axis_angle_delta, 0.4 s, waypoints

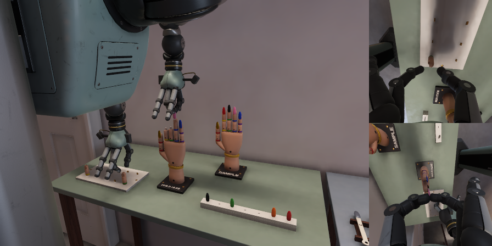R 447 -10 283, -12 0 -99, -99 0 12, 0, tips 0 -10 128, 23 84 143, 0 5 130, -23 90 140. L 364 180 87, 0 0 -100, 100 0 0, 26, tips 0 23 145, 23 -102 129, 0 -21 146, -23 -103 129. Base. Camera -251 -394 473, 86 43 -27, 43 -90 -5

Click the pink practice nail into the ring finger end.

right position: 0.0 0.0 -1.3; thumb: 0.0 1.3 -1.0; index: 0.0 0.5 -0.4; middle: 0.0 -2.1 -1.7; ring: 0.0 0.0 0.0
left position: 0.0 0.0 0.0; gripper: 2.6; thumb: 0.0 0.0 0.0; index: 0.0 0.1 0.1; middle: 0.0 0.0 0.0; ring: 0.0 0.0 0.0
base: 0.0 0.0 0.0
